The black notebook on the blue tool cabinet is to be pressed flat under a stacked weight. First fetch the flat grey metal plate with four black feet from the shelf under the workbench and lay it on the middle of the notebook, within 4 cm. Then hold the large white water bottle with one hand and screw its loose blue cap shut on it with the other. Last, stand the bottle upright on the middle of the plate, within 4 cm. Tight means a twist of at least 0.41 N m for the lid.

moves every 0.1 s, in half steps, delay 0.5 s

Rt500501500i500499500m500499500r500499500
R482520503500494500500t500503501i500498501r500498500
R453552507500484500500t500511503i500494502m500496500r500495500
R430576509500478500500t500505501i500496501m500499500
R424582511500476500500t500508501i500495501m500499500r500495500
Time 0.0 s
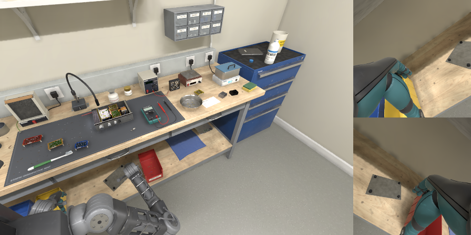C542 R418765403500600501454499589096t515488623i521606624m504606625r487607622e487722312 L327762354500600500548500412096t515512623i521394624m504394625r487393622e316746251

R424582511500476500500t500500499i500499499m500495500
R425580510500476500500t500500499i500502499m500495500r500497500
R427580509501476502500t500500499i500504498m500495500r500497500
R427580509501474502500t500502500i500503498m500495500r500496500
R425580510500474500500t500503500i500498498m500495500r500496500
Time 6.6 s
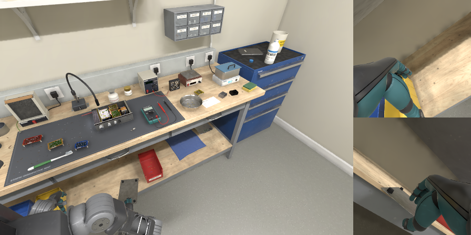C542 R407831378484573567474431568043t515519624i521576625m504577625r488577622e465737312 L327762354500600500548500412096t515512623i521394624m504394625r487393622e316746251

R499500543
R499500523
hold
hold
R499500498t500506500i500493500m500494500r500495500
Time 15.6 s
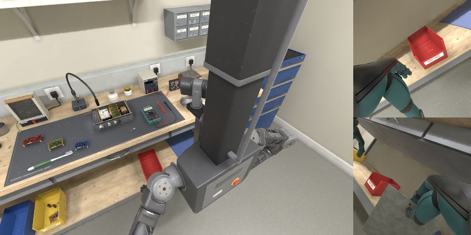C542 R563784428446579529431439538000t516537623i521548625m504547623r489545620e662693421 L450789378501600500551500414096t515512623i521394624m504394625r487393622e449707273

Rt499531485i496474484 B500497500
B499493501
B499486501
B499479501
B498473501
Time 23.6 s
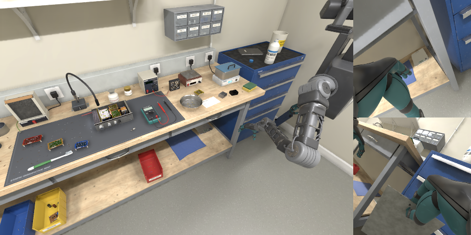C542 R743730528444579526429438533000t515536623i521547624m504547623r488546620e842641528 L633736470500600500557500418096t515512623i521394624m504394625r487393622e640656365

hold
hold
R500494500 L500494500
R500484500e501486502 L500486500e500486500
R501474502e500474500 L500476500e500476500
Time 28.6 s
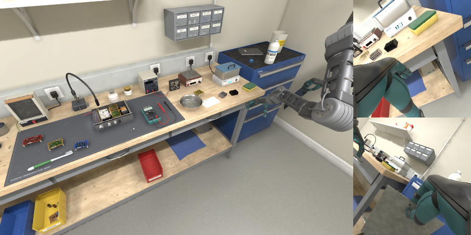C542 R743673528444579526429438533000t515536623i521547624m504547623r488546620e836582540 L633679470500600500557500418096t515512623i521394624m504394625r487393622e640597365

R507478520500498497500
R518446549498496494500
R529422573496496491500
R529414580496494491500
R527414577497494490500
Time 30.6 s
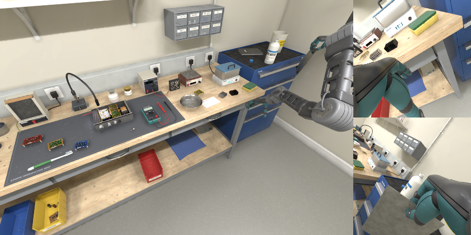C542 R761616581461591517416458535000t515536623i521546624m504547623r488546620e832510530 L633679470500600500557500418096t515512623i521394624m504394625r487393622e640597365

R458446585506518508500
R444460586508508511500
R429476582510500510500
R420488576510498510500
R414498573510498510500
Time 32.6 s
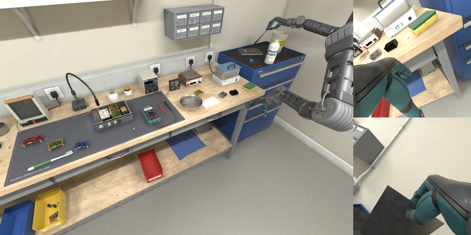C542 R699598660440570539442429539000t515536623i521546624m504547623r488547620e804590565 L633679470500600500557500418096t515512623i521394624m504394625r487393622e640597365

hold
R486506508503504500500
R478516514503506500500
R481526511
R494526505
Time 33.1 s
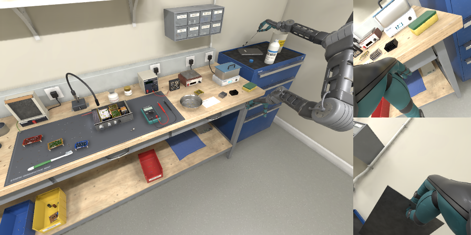C542 R688603669435566539444425534000t515536623i521546624m504547623r488547620e779597568 L634679470500600500557500418096t515512623i521394624m504394625r487393622e640597365

R501532502
R506532498
R518532487
R537534473500500500500
R546540469500500497500
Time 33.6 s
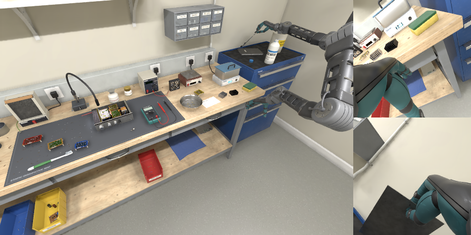C542 R684607671436565541445424535000t515536623i521546624m504547623r488547620e775598568 L633679470500600500557500418096t515512623i521394624m504394625r487393622e640597365

R543542471499500498500e549524476
R535544477499500498500
R532546479499500498500
R527548480499500498500
R523548483499500498500t501533485r501497499
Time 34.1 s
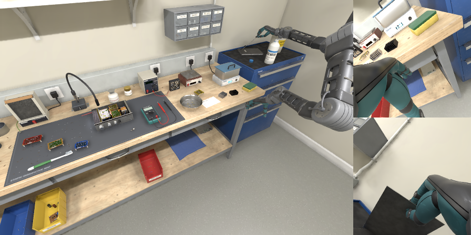C542 R690616667437566541444425535000t515536623i521546624m504547623r488547620e777603564 L633679470501600500557500418096t515512623i521394624m504394625r487393622e640597365

R518544487498500497500
R515544489
R513546491
R510548490498498497500t500527489i497480488m500494496r500499499
R505546494t500510497i499493497m500497499r500499500
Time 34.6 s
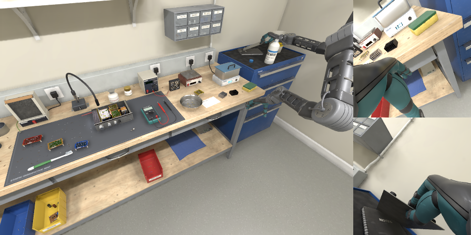C542 R698628661438567541443426536000t515535623i521545624m504546623r488545620e786610558 L633679470500600500557500418096t515512623i521394624m504394625r487393622e640597365

R502544496495500494500t500499500i500501500m500501500r500502500
R500540500t500498500i500503500m501502500r500504500
R497530502494500492500t500503499i500501500m501500500r500502500
R498512504493500488500t500503499i500502500m501501500r500503500
R500500503490500483500t500500499i500512500m500510500r500513501
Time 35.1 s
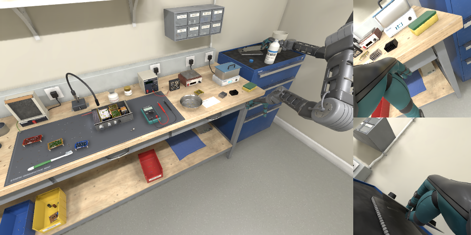C542 R702638659437566541444425535000t514533624i521546624m503548623r489546620e784615553 L633679470500600500557500418096t515512623i521394624m504394625r487393622e640597365

R500494500487500479500t500497499i500515499m500512500r500512500e540462530
R500494500487500479500t500499499i500515499m500513501r500510501
R500494503489500481500t500495500i500510501m500510502r499511501
R498496501487500482500t500494500i500507501m500509501r499511501
R498496501487500482500t500494500
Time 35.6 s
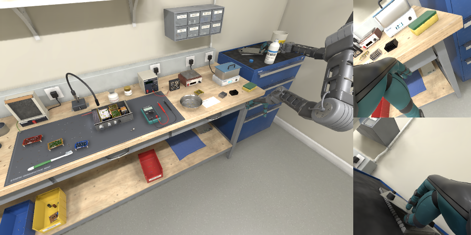C542 R702646658442572539440430538010t515526625i521551625m504551624r489549620e782615553 L633679470500600500557500418096t515512623i521394624m504394625r487393622e640597365

R500498500487500479500t500493499i500505500m500506500r500507500
R497498500487500479500t500494499
R498498501489500481500t500493499i500506500m500506500r500506500
R498500501487500482500t500501501i500504500
R500502500487500482500t500502501i500505500m500505500r500505500
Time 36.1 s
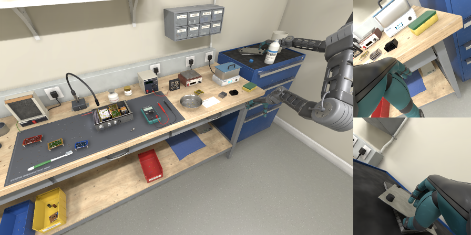C542 R702645658453583531430444545034t515520624i521569625m504568625r488567621e790606560 L633679470500600500557500418096t515512623i521394624m504394625r487393622e640597365

R506502495491500484500
R515502489492500486500t500499500i500504500m500504500r500504500
R519502486491500487500t500499500r500503500e516480508
R518498487492500489500
R513476491
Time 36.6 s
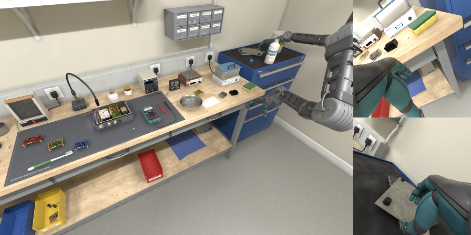C542 R702645658468592521422462550050t515511623i521576625m504576625r488576622e790597566 L633679470500600500557500418096t515512623i521394624m504394625r487393622e640597365

R508454491
R508442494499500498500
R509444496
R505464496500500500500
R500486497
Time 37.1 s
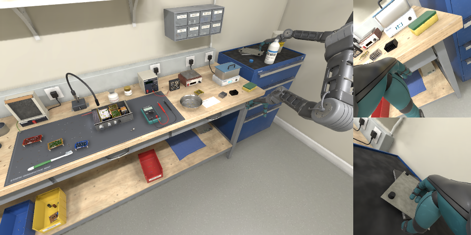C542 R706645655481597513418477553054t515512624i521581625m504581625r488581622e791593569 L633679470500600500557500418096t515512623i521394624m504394625r487393622e640597365

hold
hold
hold
hold
R496500498 B499498500
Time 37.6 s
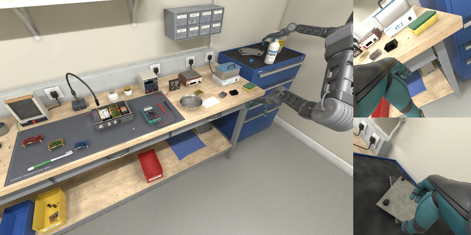C542 R708634654482597513418477553054t515512624i521581625m504581625r488582622e797588569 L634679470500600500557500418096t515512623i521394624m504394625r487393622e640597365

R492500496 B499496500
R491500494 B500494500
R488498497 B500493500
R485498493 B499492500
R485502489 B498491500
R482502489 B498490499
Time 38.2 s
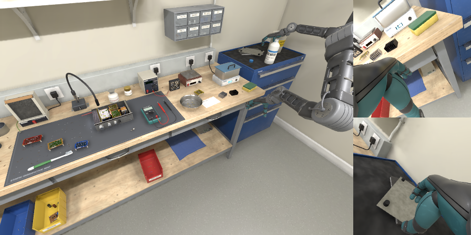C542 R708634653481597513418477553054t515512624i521581625m504581625r488582622e797588569 L634679470500600500557500418096t515512623i521394624m504394625r487393622e640597365

R477500489 B499488499
R476500488 B499487499
R476500488 B498486500
R474500485 B498486500
R471500484 B498485500
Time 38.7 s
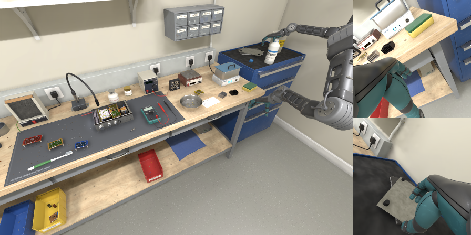C542 R708634653481597513418477553054t515512624i521581625m504581625r488582622e799588571 L638679472500600500557500418096t515512623i521394624m504394625r487393622e644597367

R469498485 B498484499
R473500483 B498483499
R471500484 B498483500
R468500484 B498483500
R467500482 B498483500
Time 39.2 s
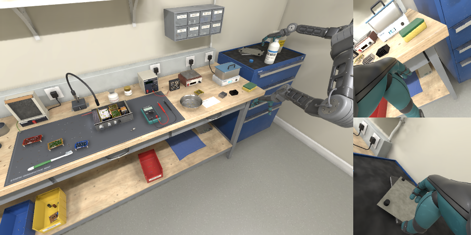C542 R708634653481597513418477553054t515512624i521581625m504581625r488582622e803589575 L643679475501600500557500418096t515512623i521394624m504394625r487393622e650597370

R468500484 B498482499
R468500484 B498482499
R469500485 B498483499
R471500484 B498484500
R470500482 B498484500
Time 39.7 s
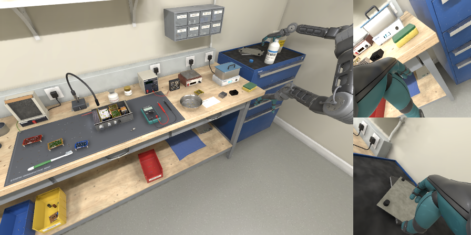C542 R708634654481597513418477553054t515512624i521581625m504581625r488582622e807591579 L651679480500600500557500418096t515512623i521394624m504394625r487393622e657597374

R474500485 B498485500
R475500486e485498503 B499486499
R475500486 B499487499
R476498491 B498487500
R482502489 B498488500
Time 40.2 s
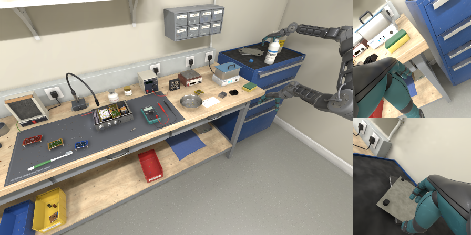C542 R708633654481597513418477553054t515512624i521581625m504581625r488582622e811592583 L659679484500600500556500417096t515512623i521394624m504394625r487393622e665597379

R482502489 B499490500
R481498491500498500500 B499491499
R485498493 B499493500
R492502493 B500494500
R492502496 B500495500
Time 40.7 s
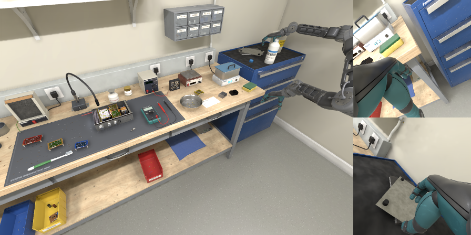C542 R708633654481597513418477553054t515512624i521581625m504581625r488582622e814592587 L666679488500600500556500417096t515512623i521394624m504394625r487393622e671597382

R490500497
B499499500
hold
hold
hold
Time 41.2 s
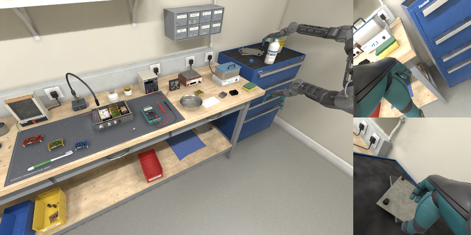C542 R708634654481597513418477552054t515512624i521581625m504581625r488582622e815593589 L669679490500600500556500417096t515512623i521394624m504394625r487393622e675597385

hold
hold
R500500500
Li501500500r500511501
Li502500500m501500500r500542494
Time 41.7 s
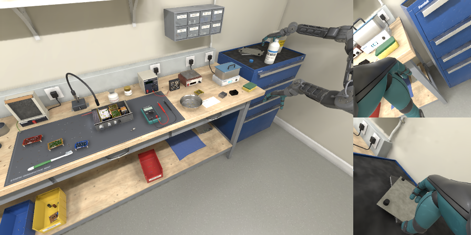C542 R708634654481597513418477552054t515512624i521581625m504581625r488582622e815593590 L670679490500600500556500417096t515512623i521394624m504394625r487393622e676597385

Li502500500m502500500r502564467
Lr503551448
Lr502524455
Lr501503476
Lr500500492
Rt500499500i500501500m500501500r500501500 Lt500499500i501502501m500501500r500499496
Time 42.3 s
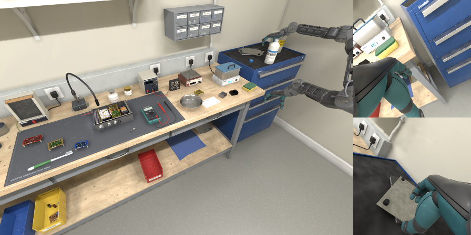C542 R708634654481597513418477552054t515512624i521581625m504581625r488582622e815593590 L670679490500600500556500417096t515512623i522395624m504394625r487400622e676597385

R493486498494506505500t500497500i500503500m500503500r500503500 L523496518500502500500t500496501i500503501m500502500
R481464494482514513500t500499500i500501500m500501500r500501500 L559490546498504501500t500492502i500507502m500504501r500500497
R474448492476520518500t500496500i500504500m500504500r500504500 L585484569498506501500t500494502i500503501m500502500r500501500
R476444491474522519500t500499500i500501500m500501500r500501500 L591482577498506501500t500499500r500500501
R482452486475522521500t500495500i500505500m500505500r500505500 L576476580497508500500t500501500m500499500r500500501e540578565
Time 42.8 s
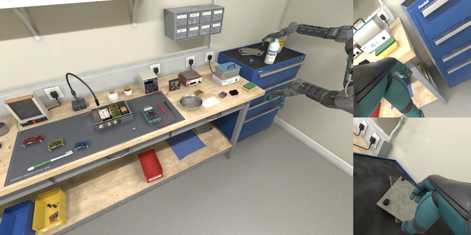C542 R708634654481597513418477552054t515512624i521581625m504581625r488582622e815593590 L670679490500600500556500417096t515512623i523394624m506394625r490460568e676597385

R494460485475520523500t500499500i500501500m500501500r500501500 L557464587499508498500t500493501i500503500m500503500r500500499e524574579
R507472482477518527500t500495500i500505500m500505500r500505500 L519452590499510498500t500498500i500502500m500505500r501500500
R519480481481514531500t500499500i500501500m500501500r500501500 L482442587499512498500t500497499i500502499r500500501
R526488478483512535500t500494500i500505500m500505500r500505500 L452438580499514496500t500501500m501500500r500500501
R531492478483512535500t500499500i500501500m500501500r500501500 L436438574499514496500t500492501i500504500m500504500r500500499
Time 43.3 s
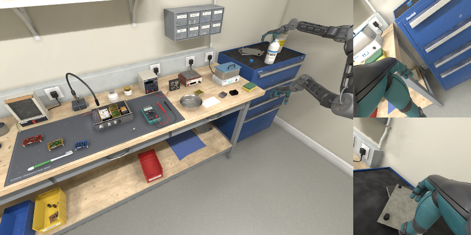C542 R703625652471596501428478565060t515509624i521584625m504585625r488585622e813593590 L685676502500600499553499415093t515506625i524399626m506397625r490460566e685611392

R533496474483512535500t500494500i500505500m500505500r500505500 L430438571499512496500t500499500i500503500m500504500r500500499
R534500472483510535500t500499500i500501500m500501500r500501500 L429438569500510497500t500491500i500505501m500505500r500500499
R536504468483510535500t500493500i500507500m500508500r500508500 L432440572500510497500t500502499i500502500r500500501
R539508462483512535500t500497500i500504500m500501500r500502500 L436440579499512498500t500492501i500505501m500506500r500500499
R537512453483512535500t500491500i499507500m500509500r500509500 L444444586499516498500t500501499i500502499m500504500r500500501
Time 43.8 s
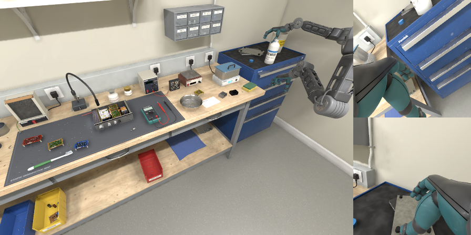C542 R705617647447584490445475579069t515505624i521589625m504589625r487589622e821597586 L688664524501600497545497411086t515503625i524402625m506401625r490460566e684625414

R537516448483512535500t500495500m500501500r500503500 L454448593499520498500t500491500i500503500m500505500r500500499
R533520446482510533500t501492499i500508499m500510500r500508500 L466454599498526497500t501481498i500508500m500509499r500500497
R527522445479510533500t501499500i500504500m500503500r500503500 L476460607498530497500t500501500i501500500m500501500r500500501
R522522449476506528500t500496499i500504499m500507500r500506500 L484468611499532498500t500493499i500508499m500507499r500499500
R515524449469502522500t500499500i501500500m500501500r500501500 L491476613500532497500t499505499i500498499m500501500r500500502
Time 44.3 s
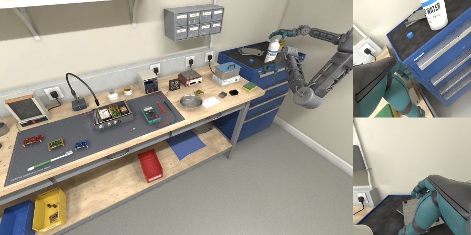C542 R713616638423562486462472588083t515498624i521596626m504596625r487596622e836604576 L670648543504600496536495407075t515497625i523408626m506407625r490460566e671627437

R511522450464498519500t500497499i500502499m500503500r500503500 L496486617502526499500t500501499i500504499m500504500
R508522450464496519500 L501498616504518502500t500503500i500501500
R506518461473498515500 L506514612506510505500i500504500e504454584
R503510480 L510526612509504506500e493444572
L507532611509502506500e503444572
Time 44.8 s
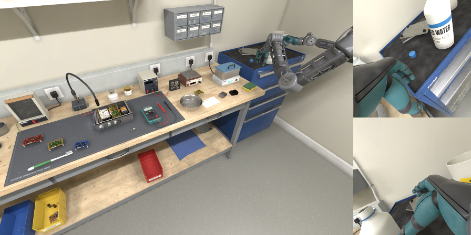C542 R720620625407535486478480595096t515490624i521604625m504603625r487604622e846614559 L662636570505600493512492401059t515487625i524414626m506414625r490460565e662621466

L506536610509500506500e527450577
L510530582508500504500
R503500500 L507516537
hold
hold
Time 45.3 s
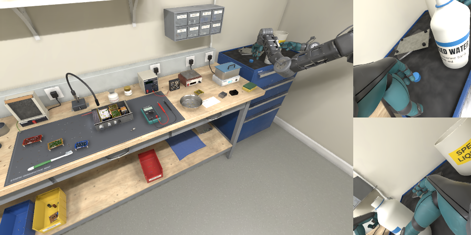C542 R722624614404517478478500598096t515487623i521606624m504606625r487607622e850615553 L664637600503600495497495400055t515488624i524418625m506418625r490460566e662608491

R494500499 L500504500t500499500i500501500m500501500
R465506493500498500500 L501516502501500502500t500497500i500502500
R433512487t500502501i500499501m500499500r500498500 L502532499t500492499i500504500m500504499r500500498
R414514481 L500536497t500497500i500502500m500502500r499500500
R415512478t500505502i500492502m500495500r500495500 L502532499t500493500i500504500m500504500r500499498
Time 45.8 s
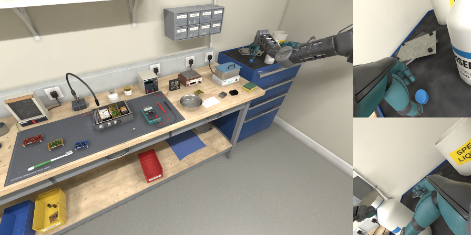C542 R722624614404517478478500598096t515487623i521606624m504606625r487607622e850614554 L665642616501600499496499400055t515488624i524419625m506418625r490460566e667601503

R429506480t500506501 L503528500t500503500i500499500m500500501r500500501
R445502486t500506501m500495500r500496500 L501524502
R470502492m500499500r500496500 L500516500
R488500497t500511502i500494501m500496500 Lt500502500r500500501
Rt500503501i500499500m500499500
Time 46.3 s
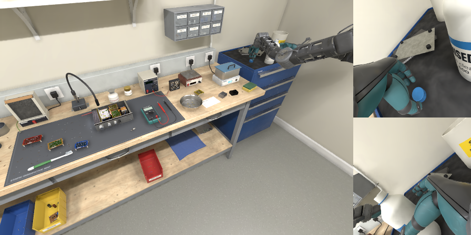C542 R711626612404517477477500597096t515489623i521606624m504606625r487606622e839622551 L665647616500600500497500400046t515483624i524422625m506421625r490460565e668602502

Rt500510501i500496501m500497500r500496500 Lt500494500i500506500m500506499
Rt500518500i500491501m500495500 Lt500488500i500512500m500512499
Rt501532498i500483501m500491500 Lt500488500i500512500m500512500
Rt501529497i500483500m500491500 Lt500490500i500511500m500511500
Rt501527495i500480499m500490500r500494500 Lt500497500i500507500
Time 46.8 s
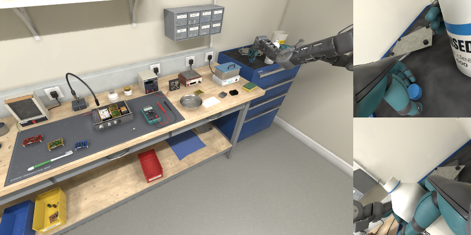C542 R699627609404517477477500597086t515497625i521597626m504600625r487599622e825629547 L665652616500600500496500400049t515485624i524421625m506421626r490460566e669603502

Rt501525494i499477498m500490499r500491500 Lt501489497i499504499m500504498r500500499
Rt502526493i499475497m500490498r500490500 Lt503475492i498508497m500508496r500500497
Ri499478498 Lt504465486i498513495m499513493
Ri500482498m500493499 Lt503468487r500500497
Lt503468488i498519494m499518493r500500497
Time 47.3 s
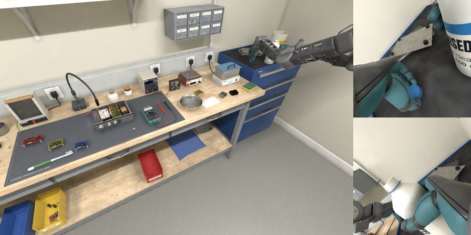C542 R699627609404517477477500597060t516515626i521590626m504590625r487595622e825629547 L665652616500600500496500400028t515476625i524432625m506433626r490460566e669603502

Lm500518493
Lr500500497
Lt503467487r500499497
L500496500
L502472499r500499497
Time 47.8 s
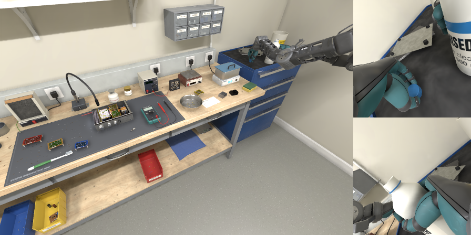C542 R699627609404517477477500597053t515516624i521583625m504585625r487587622e825629547 L665652616500600500496500400025t516472623i524432625m505433625r490460563e669603502

L503442500500496500500
L509412498501484502500
L516396498500468500500t504467487r500499499
L519390496500460500500
L520388497500460500500
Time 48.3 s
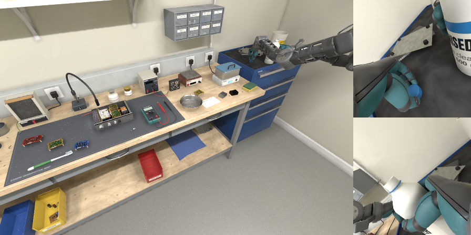C542 R699627609404517477477500597052t516516624i521583625m504585625r487587622e825629547 L665652616500600500496500400024t515473624i525434625m506434625r490459559e669603502

L520388497500460500500
L522388496500458500500
L525394497500458500500
L531404495500460500500e507450537
L535428494500460500500e498444531
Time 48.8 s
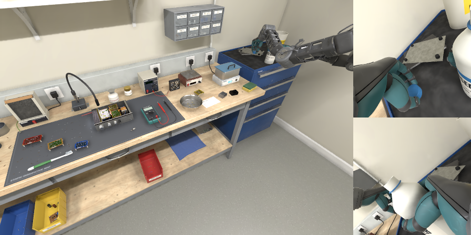C542 R699627609404517477477500597052t516516624i521583625m504585625r487587622e825629547 L667633616500600500512500401024t515473624i525434625m506434625r490458556e667601503

L537452493500460500500e497446527
L540472493500460500500e503450525
L541486495500460500500e508454524
L541494495500460500500e512456523
L542500494500460500500e518458524
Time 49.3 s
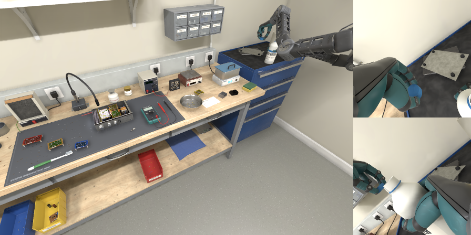C542 R699627609404517477477500597052t516516624i521583625m504585625r487587622e825629547 L673605615500600501547501412024t515473624i525434625m506434625r490458556e670591511

L544504492500458500500e525458524
L547508493500458500500e535460527
L550508493500460500500e538462524
L550508493500460500500e543460525
L548508492500460500500e548460525
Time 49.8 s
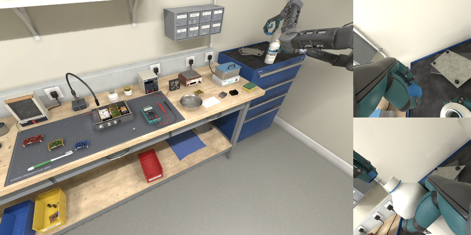C542 R699627609404517477477500597052t516516624i521583625m504585625r487587622e825629547 L685595613500600501577501436024t515473624i525434625m506434625r490458556e671579518

L545508494502462499500t505467487i496518494r500499500e547464520
Rt501527494i499484499r501496499 L529504496502476499500
hold
hold
hold
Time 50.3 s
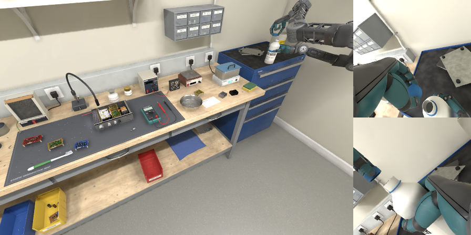C542 R699627609404517477477500597052t515516624i521583625m504585625r487587622e825629547 L697597611499600500595501469024t515473624i525434625m506434625r490458556e679569524

R501504502 L498512501
R500506500t502529493i500483499m501493499r500495500 L498522504497500500500t504465485i498520493m500518492e500500497
R502506499 L496526505e503496500
L497520502e501498502
L498520501e497498500
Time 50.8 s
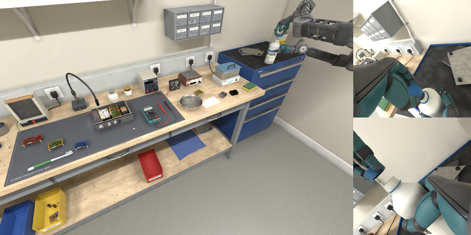C542 R699627609404517477477500597052t515517624i521583625m504585625r488587621e825629547 L703597610500600501599500486025t516473624i523433625m506434625r490457556e686564527

R500506497 L499518498e494498499
L500516500e496498498
L500522497e497502500
Le496500498
L502520496500508500500
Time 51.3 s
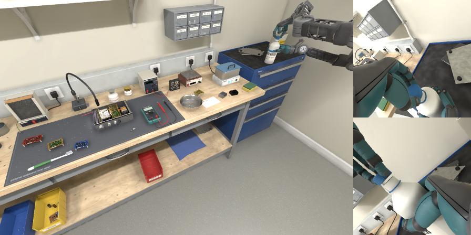C542 R699627609404517477477500597052t516517624i521584625m505585625r488587621e826629547 L703601611500600500599500486024t516473624i524434625m506434625r490457556e686564527

L500520497498544501500e447484485
L500522497497584500500e408476469
Rt499528494i499481499 L496518495497606500500e389482453
Re504500502 L498510497496612498500t503464485i497517494m499517493e398508446
L499512496496614498500e414522447
